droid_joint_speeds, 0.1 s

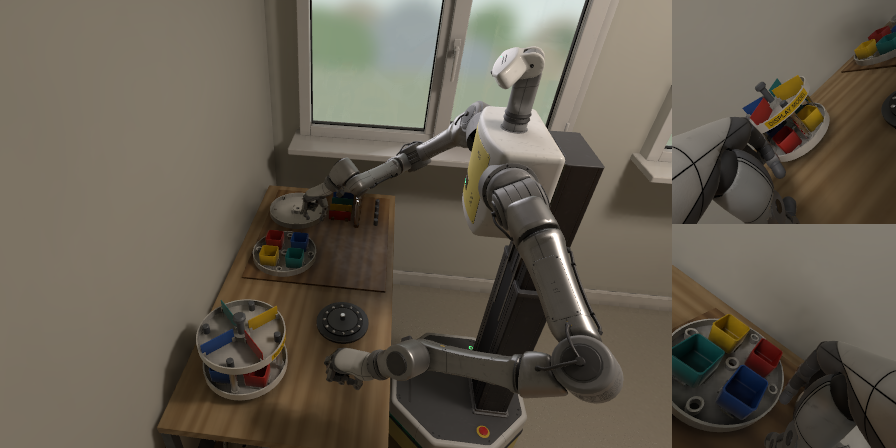R joints 26 42 -45 110 16 -73 58, 624 -226 133, 1 1 -100, 100 -1 1, 21, tips 14 24 134, 16 75 136, 7 47 80, -11 43 71. L joints -27 74 -13 121 26 -19 36, 440 476 151, 20 -5 -98, -94 27 -21, 12, tips 16 -31 122, 18 -72 124, 7 -47 80, -11 -43 71. Torso joints 807. Base. Camera 394 1145 1129, 9 -80 -59, -99 -12 2

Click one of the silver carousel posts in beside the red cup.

[-0.35, 0.49, 0.19, 0.61, 0.12, -0.03, 0.07, 0.83, 0.001, 0.012, -0.005, 0.000, -0.010, 0.000, 0.000, 0.000, 0.000, 0.000, 0.000, 0.000, -0.01, 0.01, 0.01, 0.01, 0.00, -0.01, 0.01, 0.89, 0.000, 0.000, 0.000, 0.000, 0.000, 0.000, 0.000, 0.000, 0.000, 0.000, 0.000, 0.000, -0.006, 0.000, 0.000, 0.00]
